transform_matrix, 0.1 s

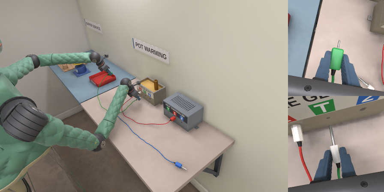R 903 -4 977, 41 -9 -91, -19 -98 0, 17. L 878 291 1142, 44 -9 -89, -19 -98 0, 20. Camera 6 -1039 1967, 56 60 -58, 67 -73 -10
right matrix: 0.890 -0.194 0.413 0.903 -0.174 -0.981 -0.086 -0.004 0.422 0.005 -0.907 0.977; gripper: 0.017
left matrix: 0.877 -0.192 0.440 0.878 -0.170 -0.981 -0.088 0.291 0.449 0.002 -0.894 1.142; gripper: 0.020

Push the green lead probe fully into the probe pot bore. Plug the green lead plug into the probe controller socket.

right matrix: 0.890 -0.194 0.413 0.906 -0.174 -0.981 -0.086 -0.004 0.422 0.005 -0.907 0.977; gripper: 0.000
left matrix: 0.877 -0.191 0.440 0.878 -0.170 -0.982 -0.087 0.292 0.449 0.002 -0.894 1.142; gripper: 0.000
